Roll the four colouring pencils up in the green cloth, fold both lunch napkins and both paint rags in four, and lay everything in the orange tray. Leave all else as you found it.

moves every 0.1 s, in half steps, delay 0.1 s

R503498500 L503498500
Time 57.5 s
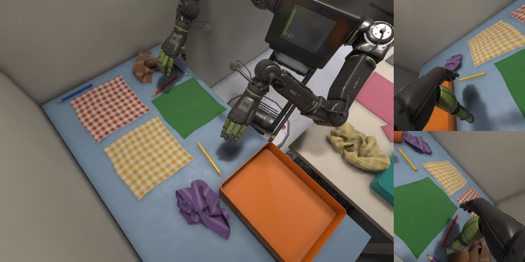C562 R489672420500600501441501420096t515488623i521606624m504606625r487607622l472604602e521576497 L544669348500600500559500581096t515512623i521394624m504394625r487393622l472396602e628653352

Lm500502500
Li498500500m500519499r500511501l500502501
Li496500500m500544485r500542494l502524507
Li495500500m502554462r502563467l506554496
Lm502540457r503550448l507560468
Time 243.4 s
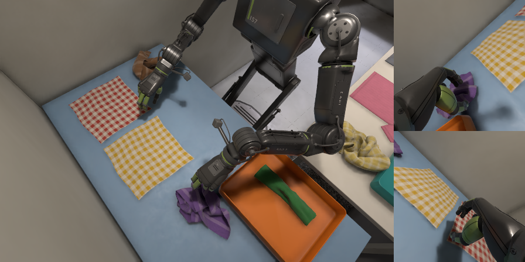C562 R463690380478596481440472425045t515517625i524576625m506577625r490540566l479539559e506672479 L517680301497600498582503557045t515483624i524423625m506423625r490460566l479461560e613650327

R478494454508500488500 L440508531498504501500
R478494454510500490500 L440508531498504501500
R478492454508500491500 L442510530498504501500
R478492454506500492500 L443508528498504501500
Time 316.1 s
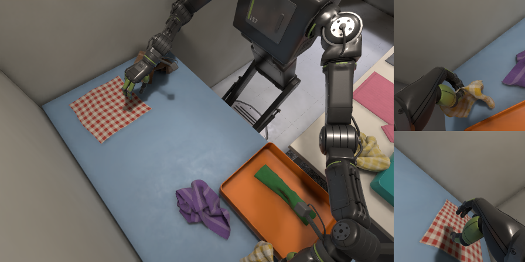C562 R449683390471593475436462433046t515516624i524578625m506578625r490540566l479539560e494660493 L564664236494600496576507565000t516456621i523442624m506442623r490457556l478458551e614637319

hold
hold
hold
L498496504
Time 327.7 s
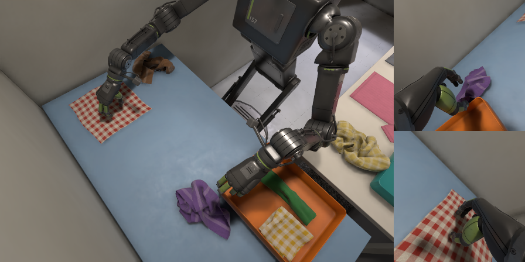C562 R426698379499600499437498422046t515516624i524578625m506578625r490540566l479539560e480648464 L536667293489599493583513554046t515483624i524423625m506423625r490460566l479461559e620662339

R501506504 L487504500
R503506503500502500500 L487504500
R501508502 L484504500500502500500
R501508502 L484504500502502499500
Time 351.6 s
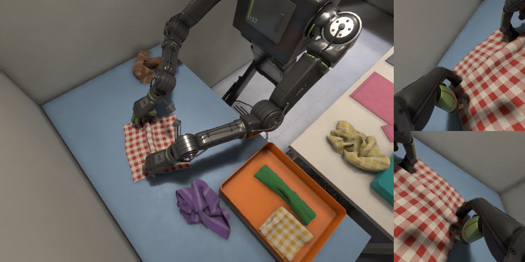C562 R460704368499600499409499458032t516525623i523573625m506572625r490540563l479538558e489657456 L475703318497600500598503519032t516474623i523427625m506428625r490460564l479461558e571653348

Rr500500502l500500501 Lt499509501m500499500r500500501
Rt499493501 Lt499508501i500501500
Lt499508501m500501500
Rt499494500
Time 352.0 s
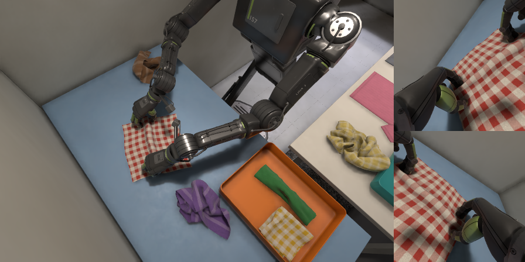C562 R459704368500600499409500458038t516520625i523573625m506574626r490540566l479539559e489656456 L475702318498600500598502519038t516479624i524427626m506426625r490460566l479461559e571653348

hold
Rt498495500m500499500
hold
Rt498502500i500498500m500498500 Lt499502500i500502500m500501500
Rt499505499m500497499 L507510499498500501500t500495499i499504499m500503499r500500499
R504508505500500503500t500512498i500495499m500495498r500500498l501501498 Lt500488498i499507499m500506499r500500497l500500498
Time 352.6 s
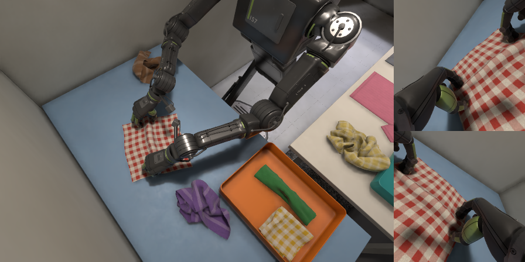C562 R460704368500600499409500458039t516518624i523572625m506572625r490540566l479539559e489656456 L475702318498600500598502519038t516481625i524428626m506427625r490460566l479461559e570652348

Rt501518496i499492498m500492497r500500497 Lt501482496i499509498m500508497l501500497
R500506503500500503500t501516497r500500497l501500497 L504508499500500503500t500484497m500507498r500500497
Rt500510498i500495499m500495499r500500497l500500497 L503506500t500489498i500506499m500506499r500500497l501499498
R501502504500500503500t500505499i500496500m500496500r500500497 L506504501500500503500t500494499i500505500m500504500r500500497l501499498
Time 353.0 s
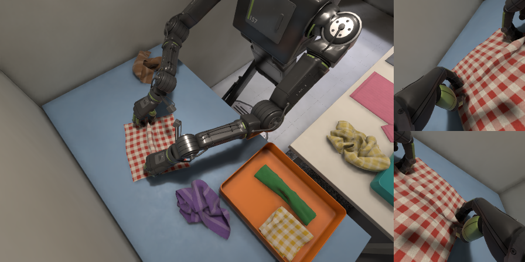C562 R460705368499600499409498458014t517536621i523565623m506564622r490540563l479539557e489657456 L475703318496600500598504519012t516464621i523437624m506436623r490460562l479461556e571653348

R504502505500500503500t500504499i500496500m500496500r500500497l500500498 L507504502t500495499i500505500m500504500r500500497l500500498
R504502505500500503500t500504500i500496500m500496500r500500497l501501498 L507504502498500501500t500495499i499505499m500504499r500500497l500500498
R503502503500500503500t500504500i500496500m500496500l501501498 L506506501498500501500t500496499i499505499m500504499l500500498
R503502503500502503500t500504500i500496500m499496500r500501498l500501498 L506506498498500501500m500504500r500499498l500499498
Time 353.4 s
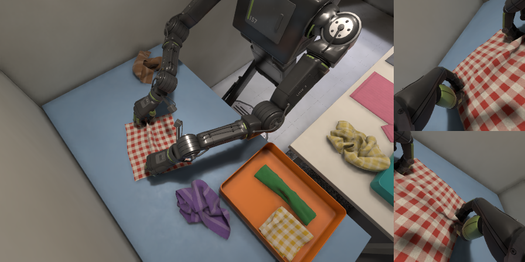C562 R460705368496600498409496458004t516541620i523560623m506559623r490540559l479540554e489657457 L475703318494600499598506519000t516457620i523443623m506441622r490460559l479460554e573655349

Rt500504499i499496500m499496500 Lt500496499i500504500l500499498
R504504502500500503500t500504499i499496499m500496499r499501498l500501499 L507506499498500501500m500503500r500499498
Rt500505498i499495499m500496499r499501499l500501499 Lt500494499i500505499m499503499r499499499l500499499
Rm500496499 L507506499500498500500t500493498i499505499m499504499
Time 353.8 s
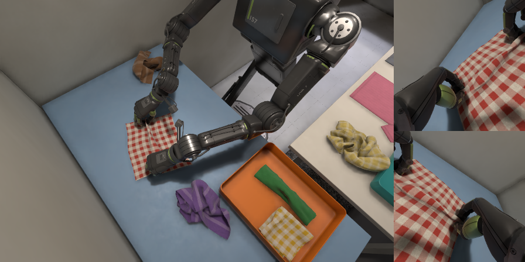C562 R460705368494600497409493459000t517542621i523557624m506556623r490541557l479541552e490658457 L475703318492600498598508518000t516458621i523444624m506444623r490459557l478459551e574655349

R503504503500500500500t500506498i500495499r500502499 Li499506499m500504499r500498499
Rm500496499 Lt500493497i499506498m500505498
Rt500507498i500495499m500496499 Lt500492497i499507498r500499499
Lt500491497
Rm500495498
Rt500508497i499494498
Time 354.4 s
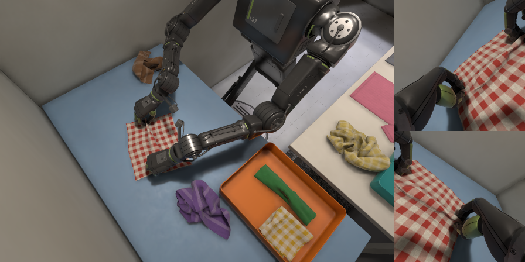C562 R460704368494600497409493459000t517542622i523556624m507555624r490543556l478542551e490658457 L475703318491600498598509519000t516458622i523445625m506445623r490457556l478458551e574656349

Lm500505499
Rt500509497m499495498 L504508499
Lt500490497m500505498
Li499507497
R501504502 Lm500505497
R501500502m500494498 L506502501i499508497
R501494502 L506496501t500490496
R501484502e490490500 L503486500
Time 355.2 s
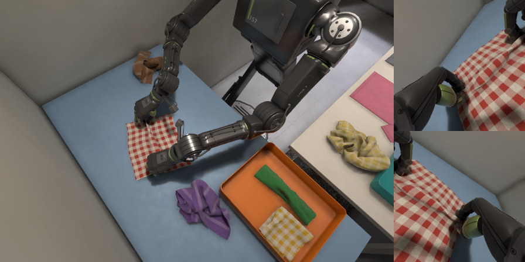C562 R460704368494600497409493458000t517542622i523556624m506555624r490543556l478542551e490658457 L476703318492600499598508519000t517458622i524444625m506445624r490457556l478458551e574656349

R503474503i499493498 L503474503m499506498
R503468503t500510497 L503468503
R504470502 L503470503
R503470500m499494497 L501470502500500497500
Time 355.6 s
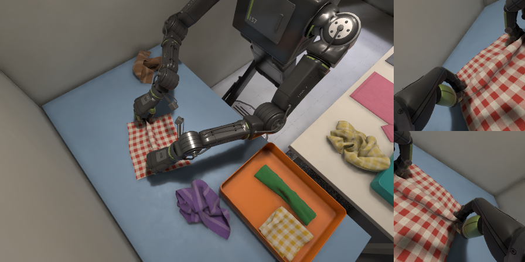C562 R460699368494600497409493459000t516542622i524556625m507554624r490543556l478542551e488656457 L476698318492600498598508519000t517458622i524445625m506447624r490457556l478458551e575656348

R502472499i498492497 L501472502t500489496
R500478500t501511496 L500476503
R503484500 L503484503
L501490502
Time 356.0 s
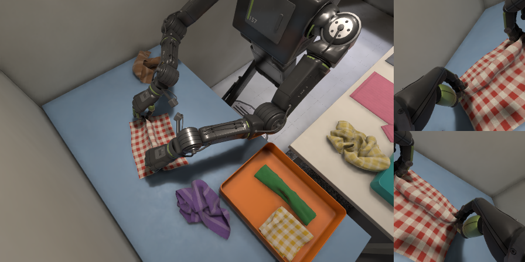C562 R460694368494600497409493459000t516542622i523556625m506554624r490543556l478542551e487655457 L476693319493600498598507519000t517457622i524445625m506447624r490457556l478458551e574654347

R501496502 L503496500
Rm500493497
hold
hold
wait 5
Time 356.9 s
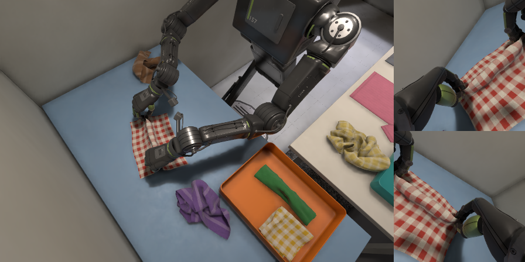C562 R460694368494600497409494459000t516542623i523556625m507554624r490543556l478542551e487655457 L476692319493600499598507519000t517457622i524445625m506447624r490457556l478458551e574654347

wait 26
R502488499 L501488502
R502478499501498502500 L503476500
R500468497501496502500 L503464497
R499460496500494500500 L503458497500498500500
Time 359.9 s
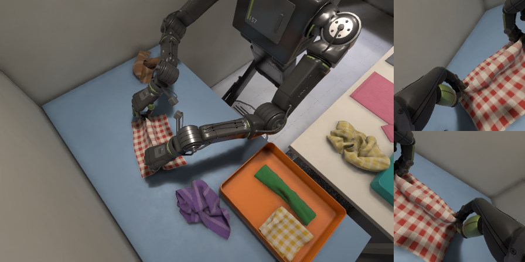C562 R460691368494600498410493458000t516542623i523556625m507554624r490543556l478542551e486654456 L476689318493600499598507519000t517457622i524445625m506447624r490457556l478458551e574654346

R496456493500494500500 L504454499
R495456491501494502500 L506454498497498500500
R494460489500490503500 L510458497498492501500e504488483
R493464488498486501500 L510462497498486501500e511486476
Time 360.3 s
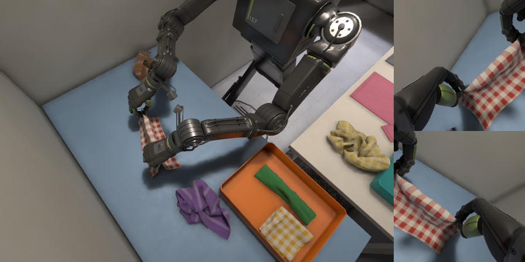C562 R459682366493600498412493453000t516542623i523556625m507554624r490543556l478542551e484651455 L476680318493600497597507521000t517457622i524445625m506447624r490457556l478458551e574652345

R491464486498484501500 L510462497498484501500e513484474
R490466485500484503500 L513462497500484503500e511486478
R487466485498482504500 L516464497500482503500e509490485
R487468485497482503500 L514468499498482501500i498509498
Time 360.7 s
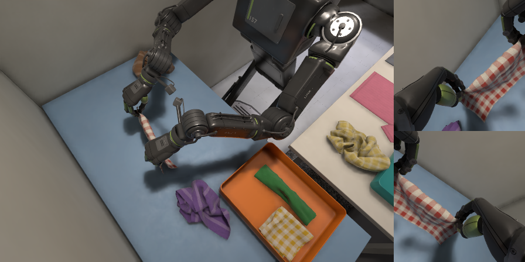C562 R456675362492600496418491443000t516542623i523555625m507554624r490543556l478542551e481647454 L479672317492600496594509533000t517457622i524445625m506447624r490457556l478458551e577649339

R489470486498482501500 L514470499498482501500
R491474486500482503500 L514472499498482501500i498509497m500505498
R494478487498482504500 L520478502498482504500t500487495
R495484488495484504500 L524484507498484504500m500505498
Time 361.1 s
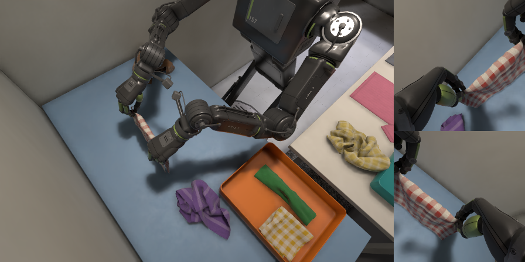C562 R453669358491599494428489432000t516542623i523555625m507554624r490543556l478542551e479643453 L482666316491599494588511546000t517458623i524446625m506448624r490457556l478458551e578649338

R498490491495488504500 L522492508497488503500
R501494494497490503500 L515494506497490503500
hold
Li498509497
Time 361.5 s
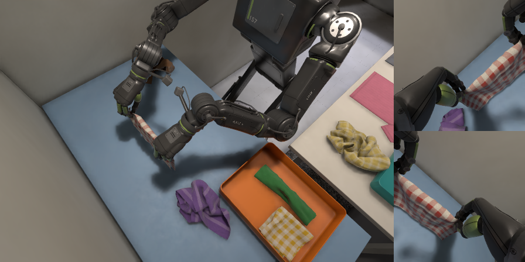C562 R453668356490599491434486426000t516542623i523555625m507554624r490543556l478542551e478642454 L485665317489599491583514554000t517458623i524446625m506448624r490457556l478458551e581652339

hold
L501498502
hold
hold
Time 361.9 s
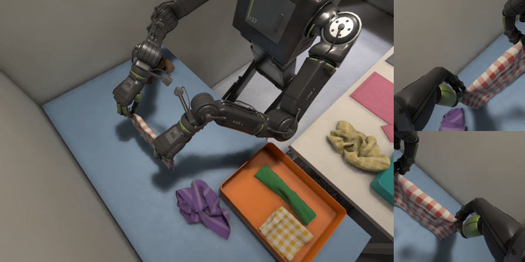C562 R453668356490599490434486426000t516542623i523555625m507554624r490543556l478542551e478642454 L485665317490599491583514554000t517458623i524446626m506448624r490457556l478458551e581652339

hold
hold
hold
hold
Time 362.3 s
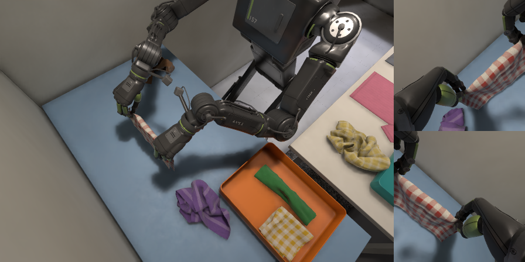C562 R453668356490599490434486426000t516542623i523555625m507554624r490543556l478542551e478642454 L485665317490599491583514553000t517459623i524446626m506448624r490457556l478458551e581652339

hold
hold
hold
hold
hold
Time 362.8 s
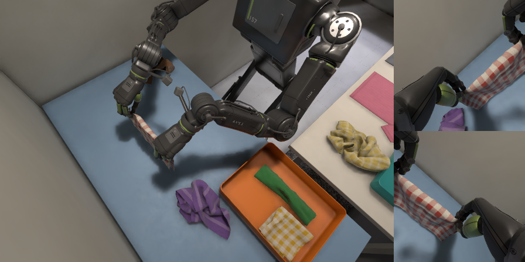C562 R453668356490599490434486426000t516542623i523555625m507554624r490543556l478542551e478642454 L485665317490599491583514553000t517459623i524446626m506448624r490457556l478458551e581652339

hold
R508506506500500503500 L508506506498500501500
R514514511498500504500 L514514514497500503500
R521522516497500505500 L521522519497500505500
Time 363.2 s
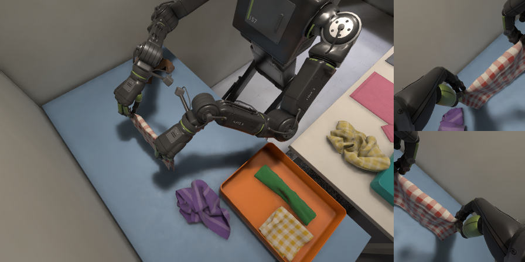C562 R453669357489599490434485426000t516542623i523555625m507554624r490543556l478542551e478642454 L486666318489599490583514553000t517459623i524446626m506448624r490457556l478458551e581653339

R528528521495500507500e505522532 L526530523495500507500
R529532523494500505500 L529534526495500507500
R529532523494500505500 L527534524495500507500
R529532523494500508500 L527532524492500506500
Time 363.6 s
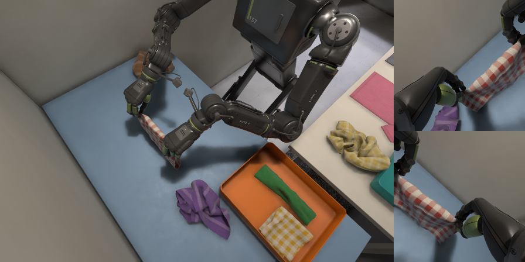C562 R459675361484598486435479427000t516542623i523555625m507554624r490543556l478542551e480647461 L491673323484598487582520553000t517459623i524446626m506448624r490457556l478458551e589660342

R527532524492500509500 L527534524491500508500
R529532526492500509500 L529534526492500509500
R530532524494500508500 L529532526494500508500
R529532523494500508500 L529532523494500508500
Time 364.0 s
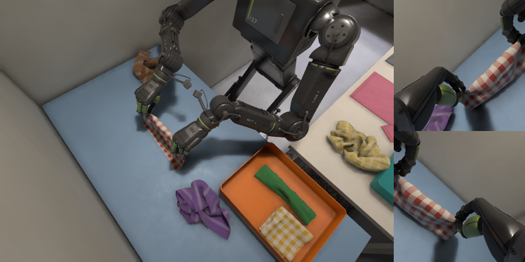C562 R465683366478596481437471428000t516542623i523555625m506554624r490543556l478542551e484654469 L497681328478596481581529551000t517459623i524446626m506448624r490457556l478458551e599666346

R527532524492500509500 L529534523492500509500
R530530524492500509500 L529532526492500509500
R532528526494500508500 L530530527494500508500
R530528527494500508500e520514530 L532530526494500508500e545514523
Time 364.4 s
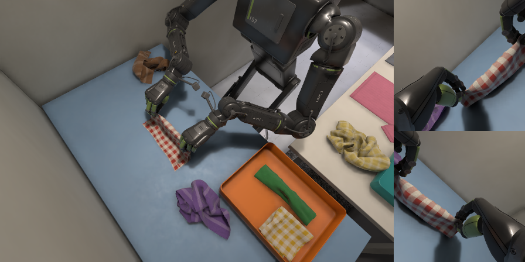C562 R471690371472593475439463430000t516542623i523555625m506554624r490543556l478542551e489659476 L503688333472593476579537549000t517459623i524446626m506448624r490457556l478458551e609671352

R532526526494500508500 L532528526494500508500e545512523
R532526526494500508500 L533526527494498508500e544512529
R533524527494500508500 L534526529492498509500
R534520529492500509500 L534524529492500509500
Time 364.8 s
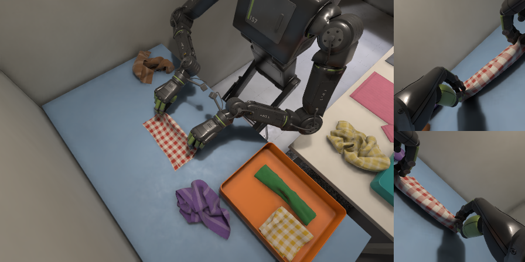C562 R477696377466589471442456432000t516542623i523555625m506554624r490543556l478542551e494663483 L510694338466590471576544548000t517459623i524446626m506448624r490457556l478458551e619674357

R534518529492500509500 L533520530492500509500
R529514526494500508500 L529512526494500508500
R521508519495500507500 L521506519494500505500
R512502508 L512502508497500503500
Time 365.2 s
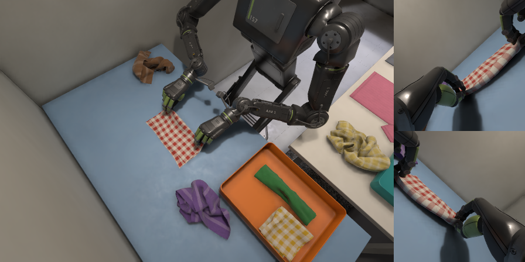C562 R484699383461585466445449435000t516542623i523555625m506554624r490543556l478542551e500666490 L516698344461586466573551545000t517459623i524446626m506448624r490457556l478458551e629676365

R504500502
hold
hold
hold
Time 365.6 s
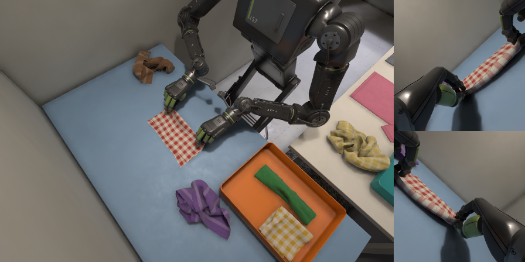C562 R484700383460585466445448435000t516542623i523555625m506554624r490543556l478542551e502667491 L517699345460585466573552545000t517459623i524446626m506448624r490457556l478458551e630676367

hold
Re510506502
Re533520506
Re553530508
Re562530506
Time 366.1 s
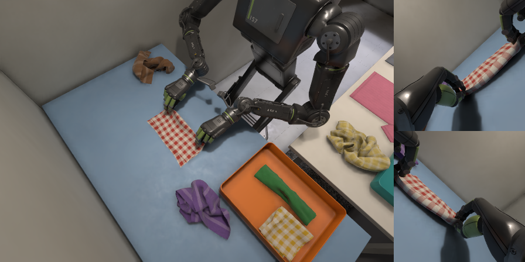C562 R484700383460585466445448435000t516542623i523555625m506554624r490543556l478542551e505669492 L517699345460585466573552545000t517459623i524446626m506448624r490457556l478458551e630676367

R503496500498500501500e567528502
R500498500e568526498
Re569524495
Re550516495
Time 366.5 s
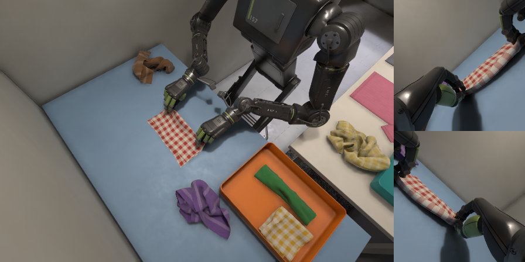C562 R484700383460585465445447435000t516542623i523555625m506554624r490543556l478542551e519675492 L517698345460585465573552545000t517459623i524446626m506448624r490457556l478458551e630676367

hold
hold
hold
R501498502t501510496i499494498m499495497 Lt500488496i498508497m500504498r500500501
Rt500501499i500500499m500502499r500499502l500500501 Lt499497499i499500499m500497500r500501503l501501502
